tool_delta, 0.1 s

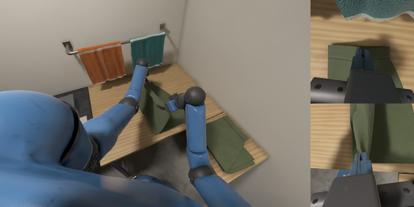R 65 530 387, -36 84 39, 82 9 56, 3. L -113 647 770, -14 87 48, 96 0 28, 4. Base. Head 25 52. Camera 1405, 0 79 61, 100 0 0

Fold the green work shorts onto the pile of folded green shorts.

R500497499500500500497 L500498499500500500496 B511491500 E500500
